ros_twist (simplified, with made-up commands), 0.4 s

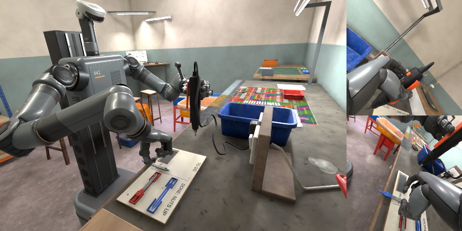R 555 -271 34, 4 -2 -100, 31 95 -1, 7, tips 17 30 107, 25 63 109, 6 44 75, -13 40 67. L 618 -99 221, 14 -99 -2, -99 -14 -1, 40, tips 16 -18 124, 26 -75 124, 6 -75 125, -13 -39 59. Base. Camera 816 -664 370, -42 83 -37, 90 43 -5

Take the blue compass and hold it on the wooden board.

right_twist: {linear: {x: 0.000, y: 0.000, z: 0.000}, angular: {x: 0.00, y: 0.00, z: 0.00}}
right_gripper: {position: 0.007}
right_thumb: {thumb_x: 0.000, thumb_y: 0.000, thumb_z: 0.000}
right_index: {index_x: 0.000, index_y: 0.000, index_z: 0.000}
right_middle: {middle_x: 0.000, middle_y: 0.000, middle_z: 0.000}
right_ring: {ring_x: 0.000, ring_y: 0.000, ring_z: 0.000}
left_twist: {linear: {x: 0.000, y: 0.000, z: 0.000}, angular: {x: 0.00, y: 0.00, z: 0.00}}
left_gripper: {position: 0.025}
left_thumb: {thumb_x: 0.000, thumb_y: 0.000, thumb_z: 0.000}
left_index: {index_x: 0.000, index_y: 0.000, index_z: 0.000}
left_middle: {middle_x: 0.000, middle_y: 0.000, middle_z: 0.000}
left_ring: {ring_x: 0.000, ring_y: 0.000, ring_z: 0.000}
cmd_vel: {linear: {x: 0.000, y: 0.000}, angular: {z: 0.000}}
